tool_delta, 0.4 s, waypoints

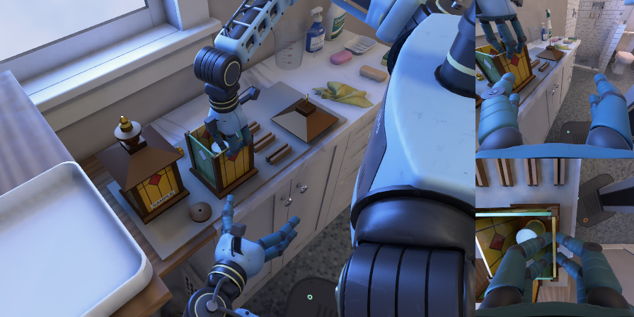R -43 550 530, 6 100 5, 66 0 -76, 0, tips 18 -8 130, 19 6 130, -19 7 131, -19 -8 131. L 12 549 334, 39 24 89, 91 0 -40, 112, tips 19 66 131, 19 -66 131, -19 -66 131, -19 66 131. Base. Camera 700, -4 74 67, 100 6 0

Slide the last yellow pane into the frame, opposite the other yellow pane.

R500500498500500500506t500495500i500505500m500505500r500495500 L500500500500500500500 B500500500
